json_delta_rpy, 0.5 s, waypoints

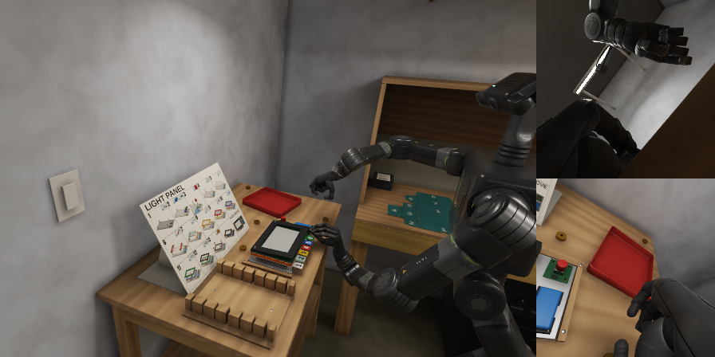R 525 -161 120, 0 0 -100, 97 -25 1, 18, tips 17 24 107, 17 70 107, 6 43 74, -10 41 66, -22 39 59. L 492 -10 54, 94 26 23, 17 23 -96, 0, tips 14 -38 124, 20 -54 126, 4 -52 125, -12 -48 122, -27 -49 109. Base. Camera 217 967 656, 41 -83 -37, -88 -47 6

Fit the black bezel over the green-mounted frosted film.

{"right": {"position": {"x": -0.2, "y": 0.1, "z": 0.1}, "rotation": {"roll": -0.1, "pitch": 0.0, "yaw": 0.0}, "grip": 0.19, "thumb": {"thumb_x": 0.1, "thumb_y": 0.2, "thumb_z": 0.0}, "index": {"index_x": -0.4, "index_y": 0.0, "index_z": -0.1}, "middle": {"middle_x": 0.0, "middle_y": 0.5, "middle_z": -0.4}, "ring": {"ring_x": 0.0, "ring_y": 0.0, "ring_z": -0.6}, "little": {"little_x": 0.2, "little_y": 0.0, "little_z": 0.1}}, "left": {"position": {"x": 0.1, "y": 0.9, "z": -9.5}, "rotation": {"roll": -11.7, "pitch": 14.2, "yaw": -2.2}, "thumb": {"thumb_x": -0.8, "thumb_y": -16.6, "thumb_z": -6.9}, "index": {"index_x": -0.7, "index_y": 15.4, "index_z": -6.6}, "middle": {"middle_x": 0.4, "middle_y": 4.3, "middle_z": -2.4}, "ring": {"ring_x": 0.0, "ring_y": 0.1, "ring_z": 0.0}, "little": {"little_x": 0.1, "little_y": 0.0, "little_z": 0.0}}}
